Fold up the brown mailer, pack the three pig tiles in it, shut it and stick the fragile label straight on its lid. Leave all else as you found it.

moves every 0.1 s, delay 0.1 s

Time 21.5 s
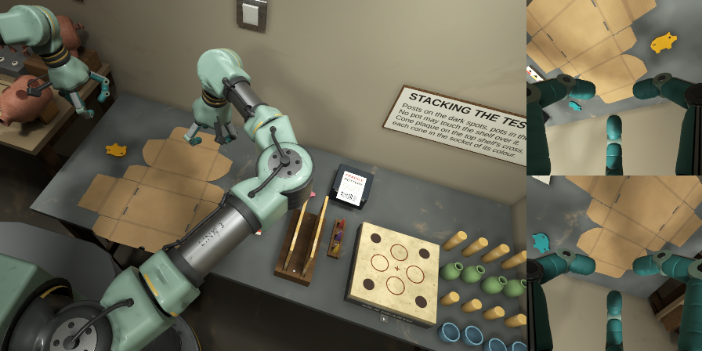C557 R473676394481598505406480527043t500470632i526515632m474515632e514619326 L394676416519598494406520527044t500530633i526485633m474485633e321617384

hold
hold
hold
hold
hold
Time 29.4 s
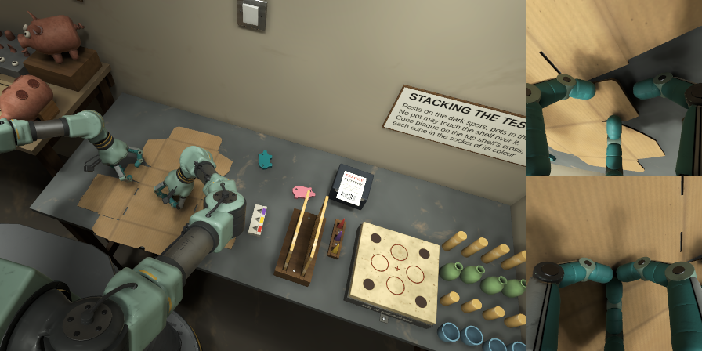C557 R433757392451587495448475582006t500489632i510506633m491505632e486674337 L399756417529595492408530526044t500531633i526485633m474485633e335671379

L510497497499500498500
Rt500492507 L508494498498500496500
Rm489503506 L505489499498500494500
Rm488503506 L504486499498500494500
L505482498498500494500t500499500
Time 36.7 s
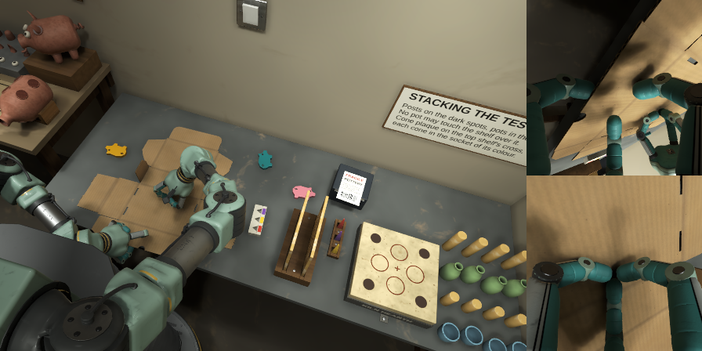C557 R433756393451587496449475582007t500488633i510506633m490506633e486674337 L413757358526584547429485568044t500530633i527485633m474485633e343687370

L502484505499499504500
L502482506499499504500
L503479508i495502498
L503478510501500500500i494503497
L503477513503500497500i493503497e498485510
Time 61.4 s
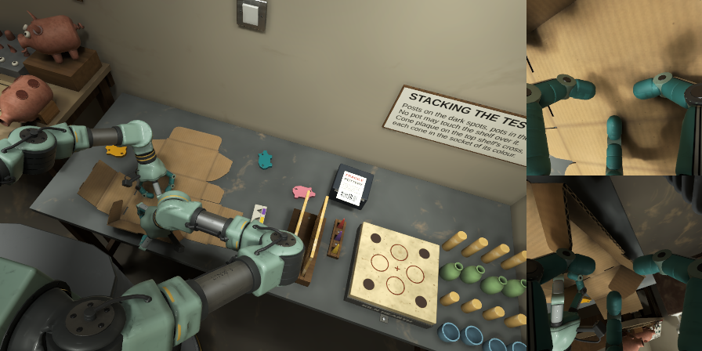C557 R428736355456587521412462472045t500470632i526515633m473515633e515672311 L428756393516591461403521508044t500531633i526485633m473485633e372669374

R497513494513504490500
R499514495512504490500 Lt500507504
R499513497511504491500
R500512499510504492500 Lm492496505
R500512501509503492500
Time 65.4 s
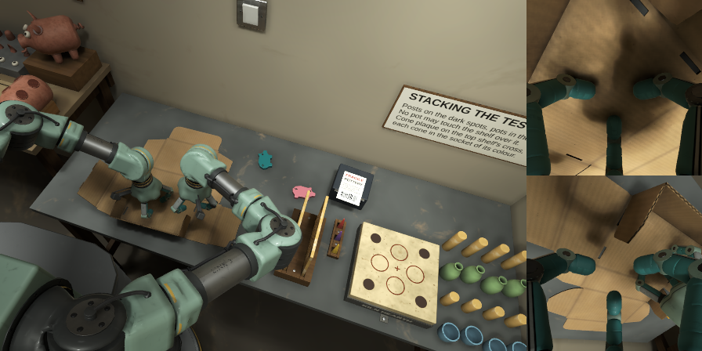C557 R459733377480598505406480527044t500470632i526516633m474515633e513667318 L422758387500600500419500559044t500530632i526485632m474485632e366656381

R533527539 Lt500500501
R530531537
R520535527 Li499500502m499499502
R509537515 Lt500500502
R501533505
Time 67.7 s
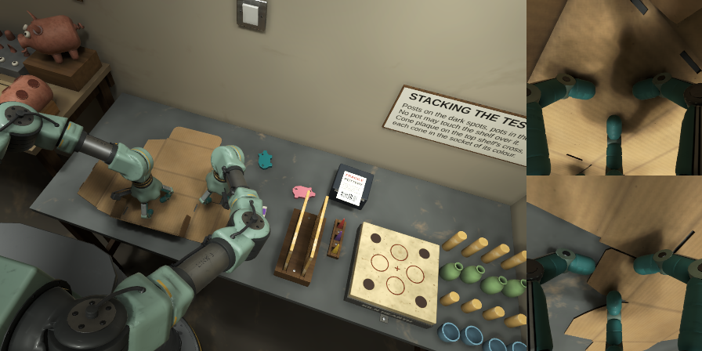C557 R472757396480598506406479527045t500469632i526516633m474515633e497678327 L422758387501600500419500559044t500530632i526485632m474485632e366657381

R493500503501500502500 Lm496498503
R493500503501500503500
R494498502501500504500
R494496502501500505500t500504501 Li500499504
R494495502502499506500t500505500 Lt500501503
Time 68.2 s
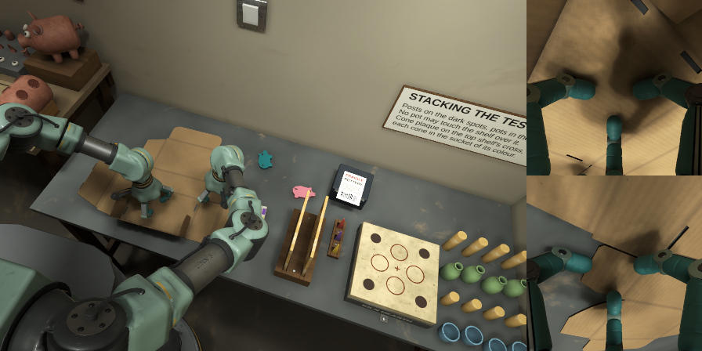C557 R471756396477597507407476527047t500466633i526516633m474515633e497678327 L422758387500600500419500559044t500530632i526485632m474485632e366657381

R494493502502499506500t500507499 Lm495497504
R494492502502500507500t500508498
R494490503502500507500t500509497 Li500499505
R493489503502500507500t500510496
R492488503502500506500t500511496 Li500498505
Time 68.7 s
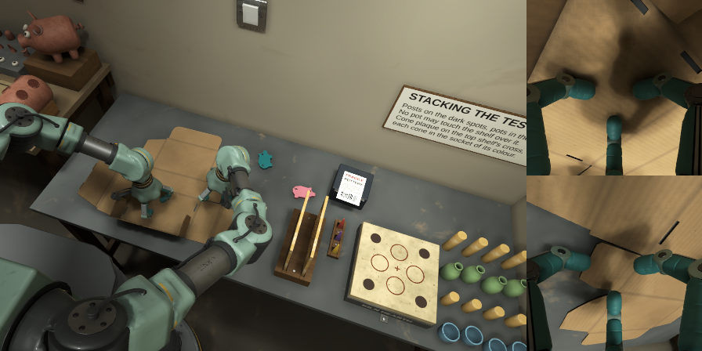C557 R471753397469595509409468526048t500465635i526516633m474515633e499678325 L422758387500600500419500559044t500530632i526485632m474485632e366657381

R490488503502500505500t500512496
R489489503502500504500t500512495
R488490504t500512495 Lm494497505
R489490504501499503500t500511496
R497492501500499501500t500510498
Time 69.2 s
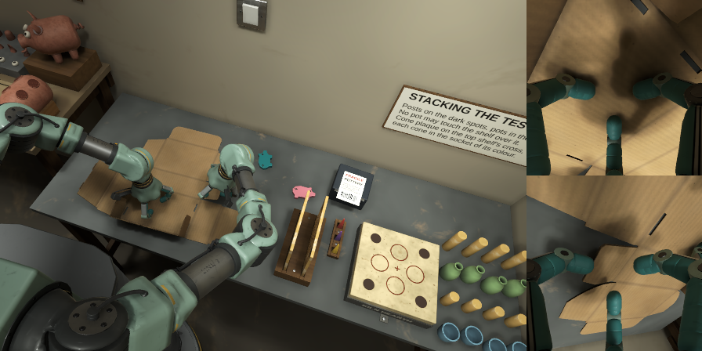C557 R471748397465593511411463526044t500470631i526516633m474515633e502677324 L422758387500600500419500559044t500530632i526485632m474485632e366657381

R506497498499500498500 Li500498505m494496505
R512514496498500495500t500503501
R513527496498500494500t500498502 Lt500502504
R508527497t500493503
R503517499t500492502
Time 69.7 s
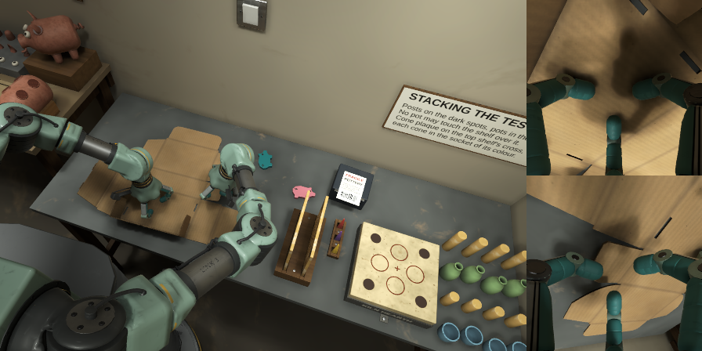C557 R473752396469595509409467526039t500478630i526516633m474515633e501678324 L422758387501600500419501559044t500530632i526485632m474485632e366657381

R499506501500500499500 Li501498505
R496502501 Lt500503503m493497504
R494501502t500498501
R493500502
R490500503t500499501 Li501498505
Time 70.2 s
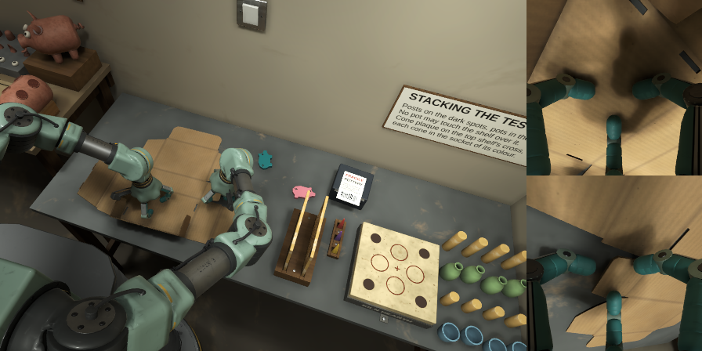C557 R474756396471595509408470526044t500470632i526516633m474515633e499679324 L422758387501600500419500559043t500530633i526485632m474485633e366657381

R488499504
R488497504501500503500
R490494503501500505500 Lt500503503m492496505
R494490502502500506500t500501500
R496486501502500506500
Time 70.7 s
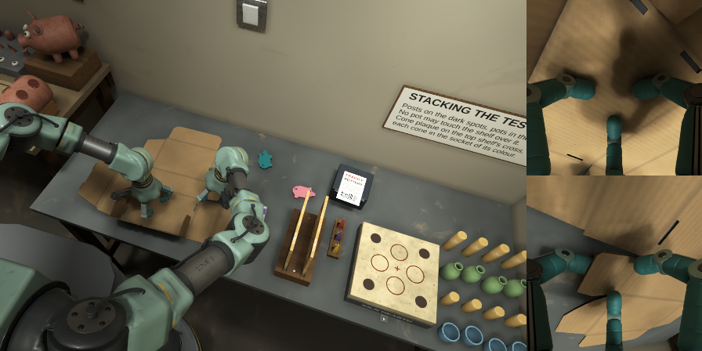C557 R469755397468594509409467526045t500469633i526516633m474515633e498680325 L422758387501600500419500559044t500530633i526485632m474485632e366657381

R495482501502500506500
R491480503501500505500t500501499
R487480505501500504500
R483481506501500503500 Lm492495505
R479483507501500504500
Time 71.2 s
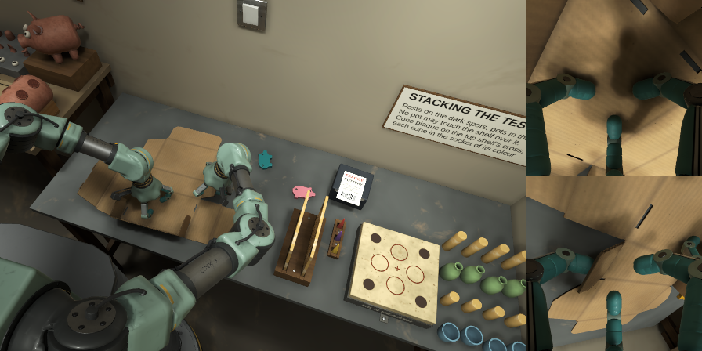C557 R465747398460591512413459525045t500469633i526516633m474515633e500678324 L422758387501600500419500559044t500530633i526485632m474485632e366657381

R476486508501500504500
R474492508502500505500t500502499 Lm491495505
R474497508502500506500 Li502497506
R475504508502500506500
R478508508502500506500
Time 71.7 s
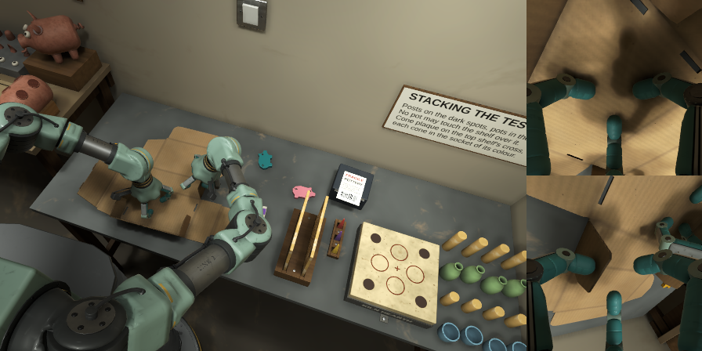C557 R455742401454588514415452524045t500470632i526516633m474515633e498678326 L422758387501600500419500559044t500530633i526485632m474485632e366657381

R480511507502500506500
R484513505501500506500 Li502497505m491494504
R487514504501500504500
R490514503501500503500
R492513502t500500501 Lt500504503
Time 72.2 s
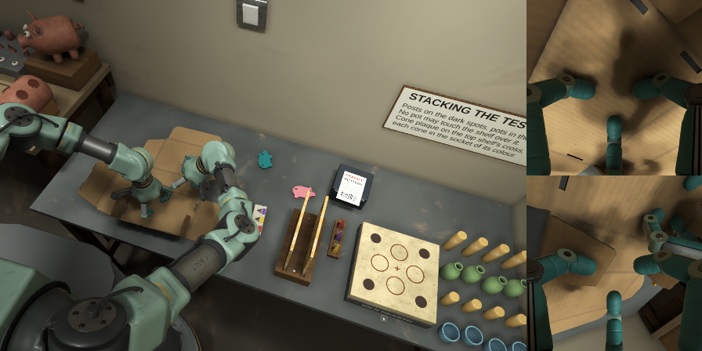C557 R446748404446583515420444523044t500471632i526516633m474515633e490684328 L422758387501600500419500559044t500530633i526485632m473485632e366657381

R495511501
R496509500t500499501i501500500 Lm492495505
R497506499500500499500
R502495497499500496500t500498500i504500501 Li503497505
R508484495499500493500i505500502e517487498 Lm492495505
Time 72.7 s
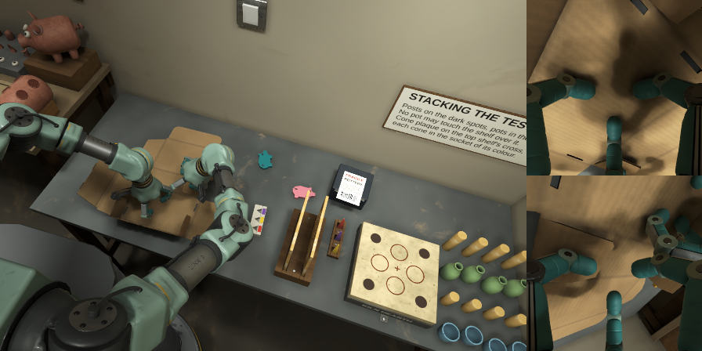C557 R445750405445582515421443523041t500471632i523515631m474515633e488684329 L422758387501600500419500559045t500530632i526485632m473485632e366657381

R516479494498500489500i506500502 Li503496505
R522481493497501487500t500503500i499498501m503498500
R521491496495500485500t500506498i494497497m506497497
R518499501495500484500t500512495i484492491m515492491
R515505504495500483500t500517491i477488484m521488485 Lm493495505
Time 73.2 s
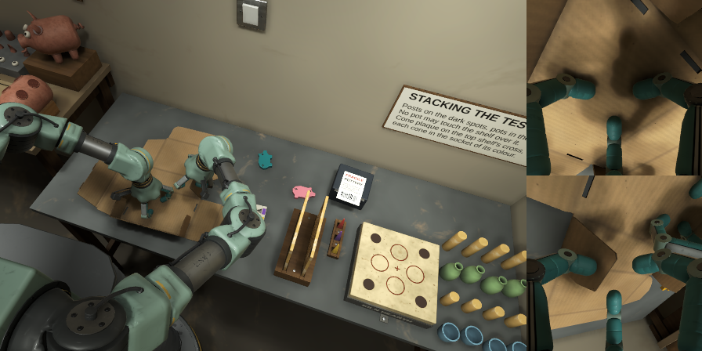C557 R452744402459590512413457525040t500472632i525513633m476514632e495677329 L422758387501600500419500559045t500530632i526485632m473485632e366657381

R515506504495500482500t500512495i484491491m515491491
R515506504495500482500t500492505i509506507m490505507
R516507504495500482500t500487507i515508511m485508511
R516509504495501483500t500486507i516509510m485508509 Li503496506
R514507504496500484500t500495502i507504503m493504503 Lm493496505
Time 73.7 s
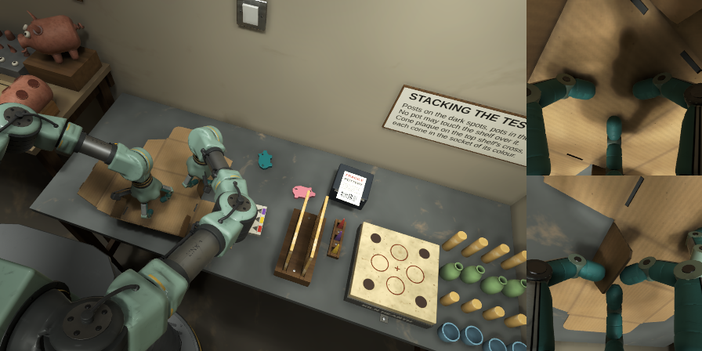C557 R460747404485599505405484527025t500477631i517510630m483510629e490673336 L422758387501600500419501559045t500530632i526485632m473485632e366657381

R510504503497500489500t500500501i502501501m498501501
Rt500502499
Li503495506
hold
hold
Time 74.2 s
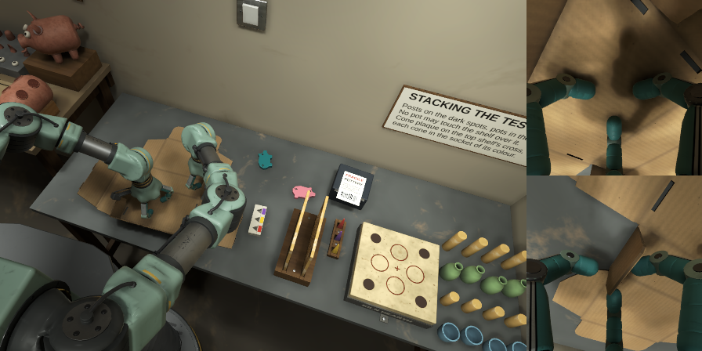C557 R465749405500600502404500528037t500473632i523514633m477513633e485671339 L422758387501600500419501559044t500530632i526485632m473485632e366657381

hold
Lm494496505
hold
R501500500
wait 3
R499500501
Rt500504501i496498500m504498500 Li504495505
Ri495497500 Li504494505
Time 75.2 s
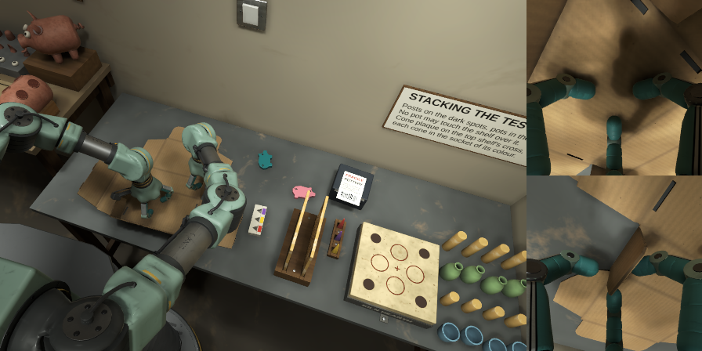C557 R465749405500600502404500528037t500473632i523514633m477513633e485671339 L422758387501600500419501559044t500530632i526485632m473485632e366657381

Rt500504500m505497500 Li504494506
Rt500504500i495497500m505497500
Ri495497500m505497500 Lm495497505
Rt500503500i495497500m505497500
Rt500504500i495497500m505497500
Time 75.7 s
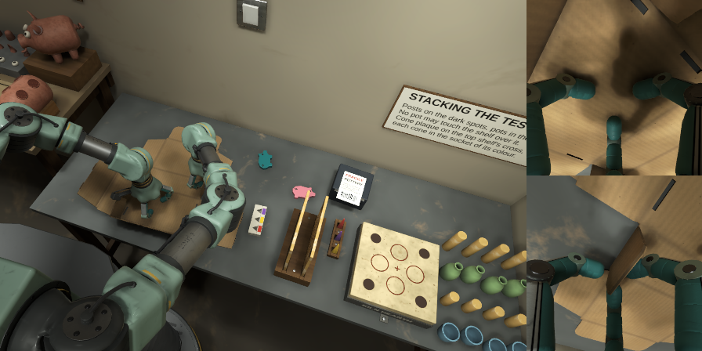C557 R465749405500600502404500528021t500480633i515509633m485509633e485671340 L422758387501600500419501559044t500530632i526485632m473485633e366657381

Rt500504500i495497500m505497500
Rt500504500i495497500m505497500
Rt500505499i495497499m505497499
Rt500505499i495497499m505497499
Rt500505500i495497500m505497500
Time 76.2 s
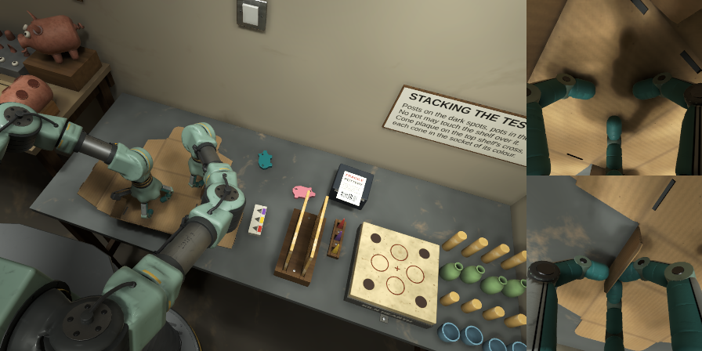C557 R465749405500600502404500528007t500486633i509505633m491505633e485671340 L422758387501600500419501559044t500530632i526485632m473485633e366657381

Rt500499500i496497500
Rt500502498i497498497m503498497
Rt500508494i490494491m509494491
Rt500514490i484491484m516491484
Rt500515489i482490482m518489482
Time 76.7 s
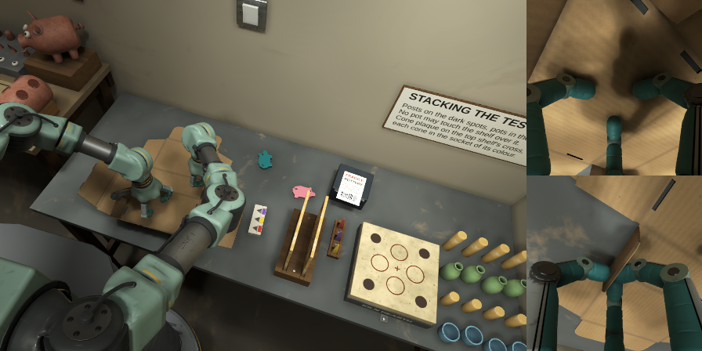C557 R464749405500600502404500528002t500488632i506504632m494504632e485671340 L422758387501600500419501559044t500530632i526485632m473485633e366657381

R501497499502500499500t500514490i483489483 Lt500505504
R500494496504500498500
R501492494505500498500m517489484 Li504493506
R500491492506500498500
R500491490507500497500 Lm496498505
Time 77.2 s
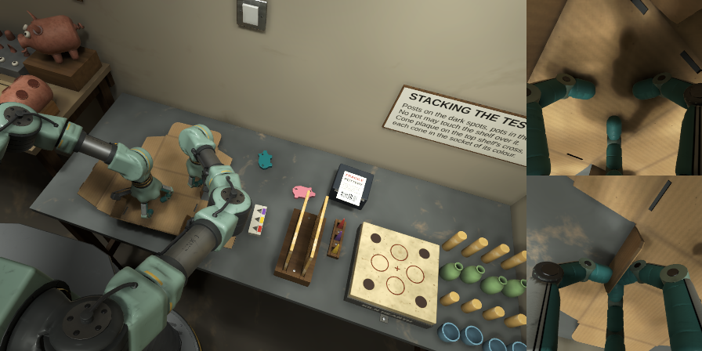C557 R464747404501600508404499527001t500489632i505505632m494505632e490671336 L422758387501600500419501559044t500530633i526485632m473484633e366657381

R499491488508500497500
R497491485508500497500
R496491483509500497500
R496492481510500496500
R496494480510500496500
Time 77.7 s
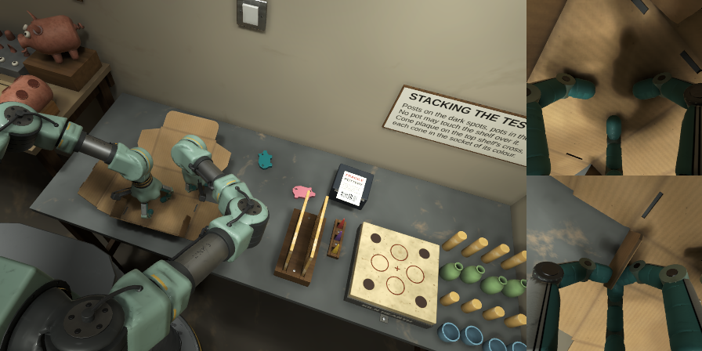C557 R463744399505598521404499527001t500489632i505505632m494505632e497672331 L422758387501600500419501559045t500530633i527485632m474484633e366657381

R495496479510500496500
R494499478510500496500 Lt500505503
R494501478510501496500
R495504478510501496500
R495506479510500497500
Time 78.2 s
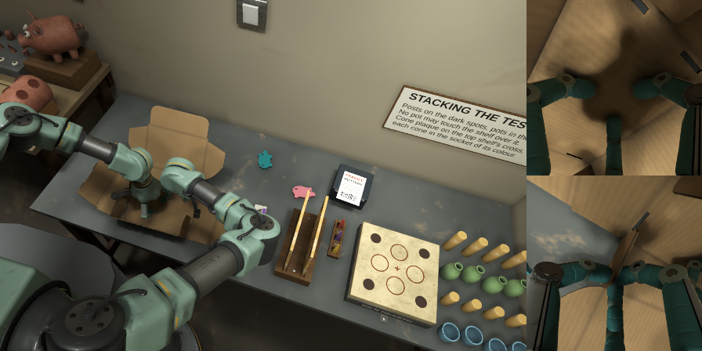C557 R460742391510592538404500527000t500489632i505504632m494505632e504675323 L422758387501600500419501559045t500530633i527485632m474484633e366657381

R495508480510500497500
R496510482509500497500
R496511483508501497500 Li503492506m495499504
R497512486507501497500
R497511488506501498500
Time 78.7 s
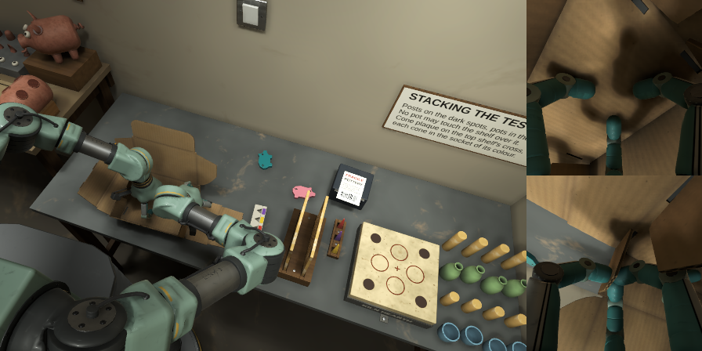C557 R459745384514584552404499527000t500489632i505504632m494505632e506681315 L422758387501600500420501559045t500530633i527485632m474484633e366657381

R498510490505500498500 Lt500504503
R498510492504500498500
R499509494503500499500
R499509494502501499500e499504497
Re499502498
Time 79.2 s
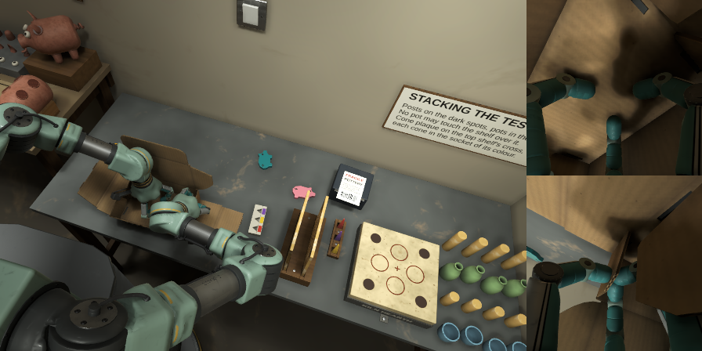C557 R458747382516578560404500527000t500489632i505504632m494505632e506686310 L422758387501600500420501559045t500530633i527485632m474484633e366657381

hold
hold
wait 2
R499503497t500515489i482488482m519488482 L496499497t500508504i507489508m491497506
R499498499t500515488i482488481m519488481 L496481494i508488508m490497506
R499497499 L496462491500499501500t500507503m490497505
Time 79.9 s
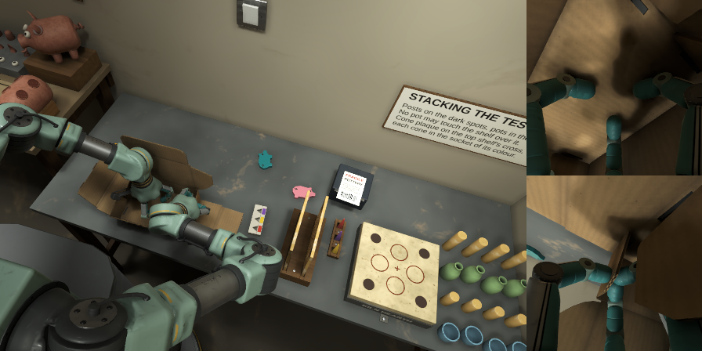C557 R458747382517578560404500527000t500489632i505504632m494505632e506685310 L422757387501600500420501559046t500532634i526484634m473484634e366657381

L497445490t500499500i504498501m499499500e493454511
L495437489t500497499i498507496m504501497e492449510
Rm519488481 L493439489500498500500t500498501i501506502m501499503e491451507
L489453493499493499500t500509509i509499508m492494509
L486469497498488499500t500517510i512495508m488492509
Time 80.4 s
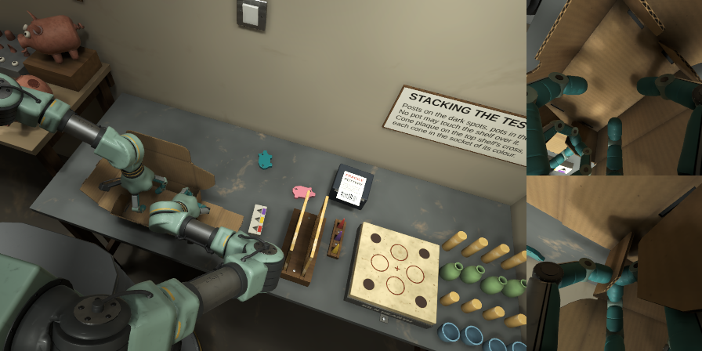C557 R458746382517579559404500527000t500489632i505504632m494504632e506686311 L421735383500600501419500558057t500535636i532480638m467482637e362637385

L483485499496483498500
L482492500496481497500i504498501
L480495501497479497500t500502501
L480496500497479497500
L479496501497479497500
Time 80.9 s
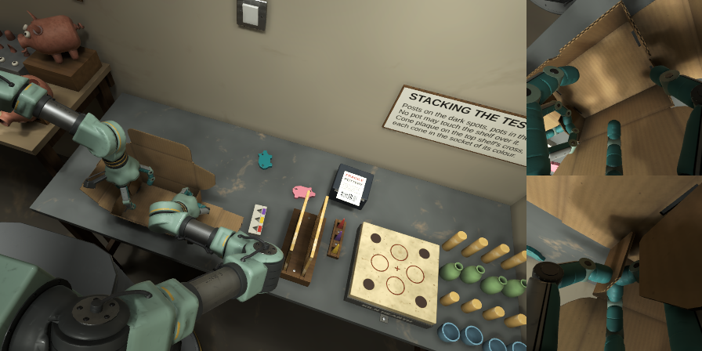C557 R458746382517579559404500527000t500489632i505504632m494504632e506685311 L414727382504600497407505536086t500552647i544475646m456474646e352629387

L479496501497479497500
L479496501497479497500
L479496500497480497500
L479496500497480497500
L479496500497479497500
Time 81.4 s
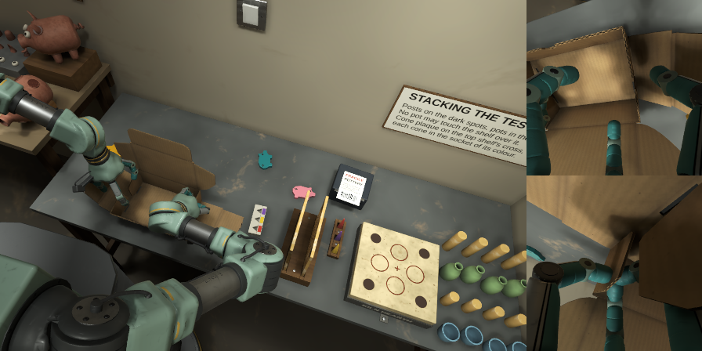C557 R458746382517579559404500528000t500489632i505504632m494504632e506685311 L403725382511599495401511499086t500551647i544475646m456474646e337627387

L480496500497479497500e471503498
Re499499502 L480496500497479497500e468507498
L480497500497480497500e469507497
L479495501497480497500e470503495
L480497500497480497500
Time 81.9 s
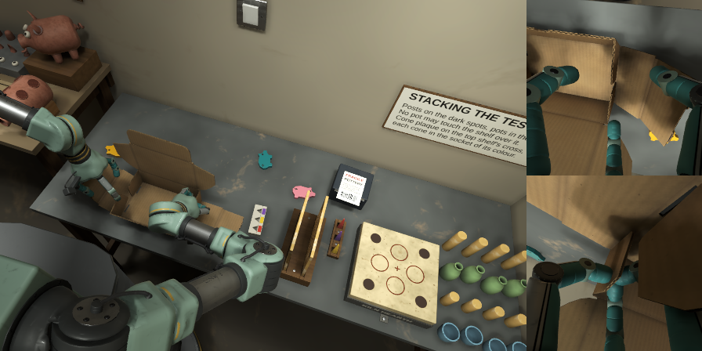C557 R458746382517579559404500528000t500489632i505504632m494504632e506685311 L395724383517598495406515469086t500551647i544475646m456474646e326628386

L479498499497479497500
L480494500497479497500
L480495501497479497500
L480497500497479497500
L480496500497480497500e470507490
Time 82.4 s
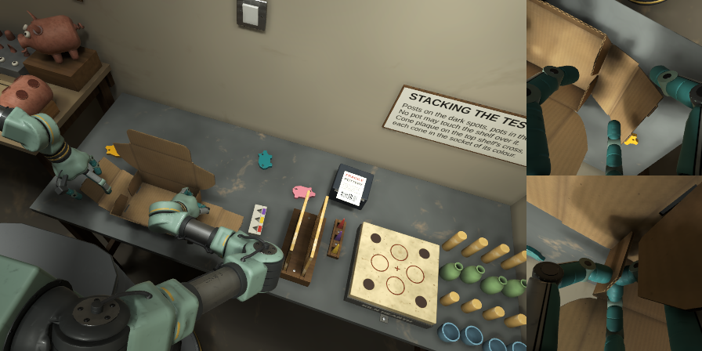C557 R458746382517579559404500527000t500489632i505504632m494504632e507686311 L386722383524597497422517440086t500551647i544475646m456474646e312628382

R500500499 L480496500497480497500e470510489
L480496499497480497500e471510488
L480496500497479497500e474505488
L480497499497479497500e475506487
L481496500497479497500e476503487
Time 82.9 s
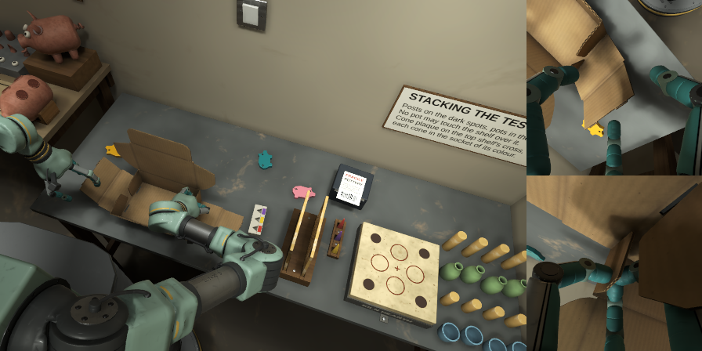C557 R458746382517579559404500528000t500489632i505504632m494504632e506685311 L377721383529596501447517417086t500551647i544475646m456474646e299631377

L479497500497480497500
L472499501498486498500
L466502501499492499500
L473502500
hold
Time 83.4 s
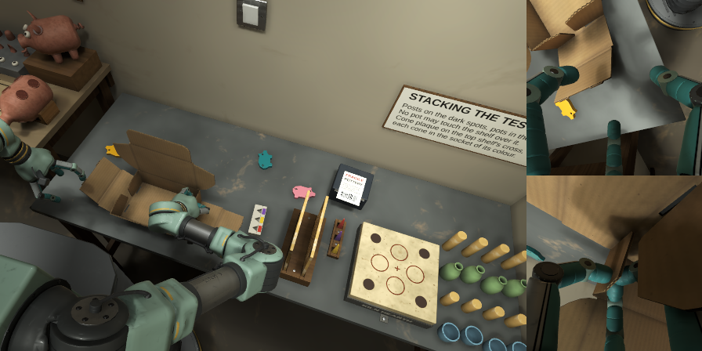C557 R458746382517579559404500527000t500489632i505504632m494504632e506685311 L365721384532595506471516406086t500551647i544475646m456474646e285632368

hold
hold
hold
hold
hold
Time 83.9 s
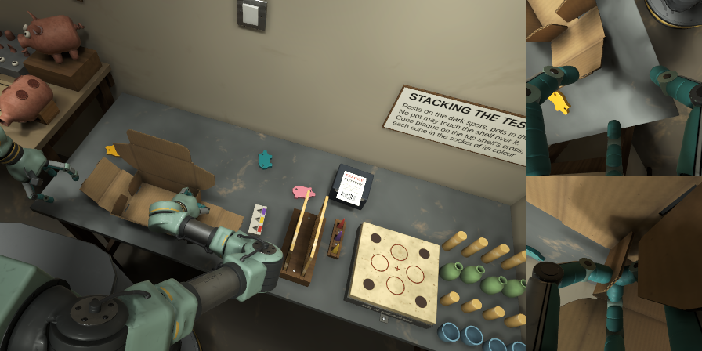C557 R458746382517579559404500527000t500489632i505504632m494504632e506685311 L362721384532595506472515405086t500551647i544475646m456474646e283632366

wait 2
L501499498e500503501
Re500500501 Le497513497
Le494521494
Le494523493
Le495523493
Le495522493
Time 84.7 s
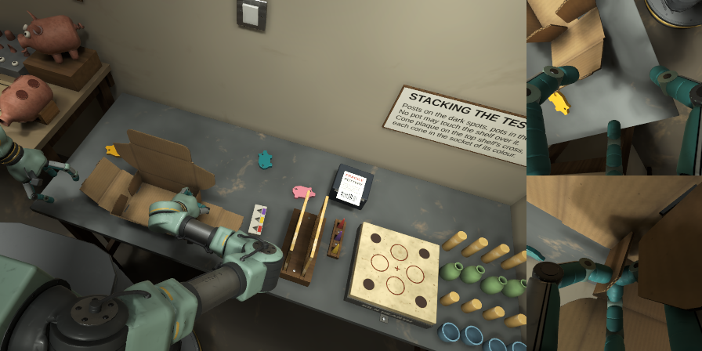C557 R458746382517579559404500528000t500489632i505504632m494504632e506685311 L362721384532595506472515405086t500551647i544475646m456474646e281638364

Le496522493
Le497522493
Le497521493
Le498521493
Le499522493
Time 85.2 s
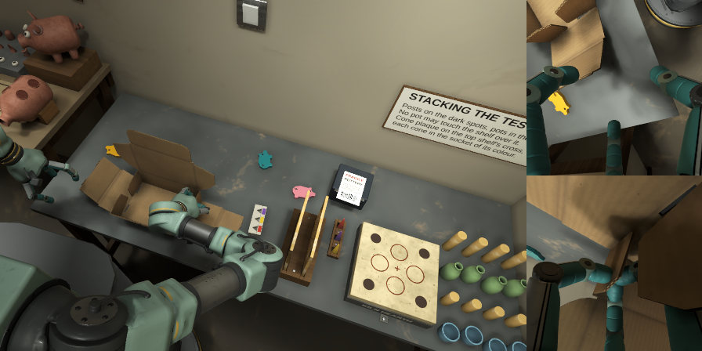C557 R458746382517579559404500528000t500489632i505504632m494504632e506685311 L362721384532595506472515405086t500551647i544475646m456474646e278648360

Le500522493
Le501523493
Le502522493
Le502519494
hold
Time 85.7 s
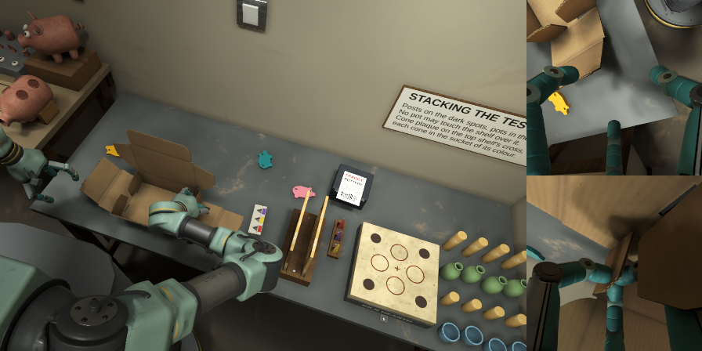C557 R458746382517579559404500528000t500489632i505504632m494504632e506685311 L362721384532595506472515405086t500551647i544475646m456474646e278659356

hold
hold
L499498501
Rt500514490i483489483m518489483 L491499509500503500500
Rt500513490i484489484m517489484 L483504516500505500500
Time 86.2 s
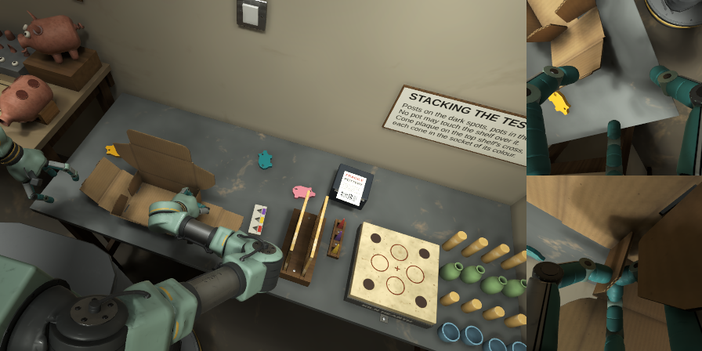C557 R458746382517579559404500527000t500489632i505504632m494504632e506685311 L362721384532595506472515405086t500551647i544475646m456474646e278660355

Rt500512491i485490485m516490485 L483519516500505500500
Rm516490486 L489535509
Ri486490486m515490486 L495540503
Rt500511492m515490487 L499536500
L509530496502499500500
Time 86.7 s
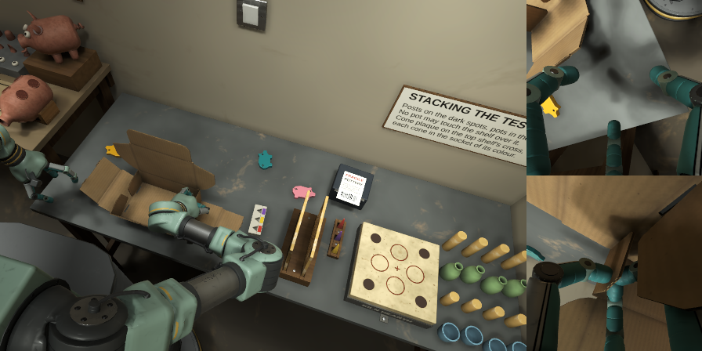C557 R457746382517579559404500527000t500489632i505504632m494504632e506685311 L356733389532595504467515407086t500551647i544475646m456474646e277663353

Ri486491487 L519523492503499499500
L528506487504498496500
Rm514491487 L532489485505497494500
L536481484505497491500
L538483484503498490500
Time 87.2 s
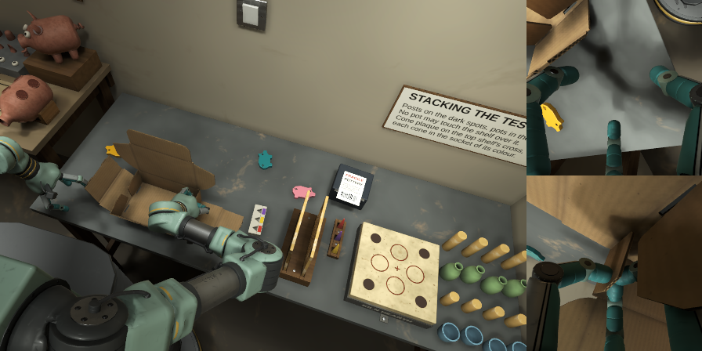C557 R457746382517579559404500527000t500489632i505504632m494504632e506685311 L366738386537593510470522407086t500551647i544474646m456474646e281670353

L539490484500500487500
L538494486498501485500
L532499489496503486500
L526502492496503487500
L521504493496504488500
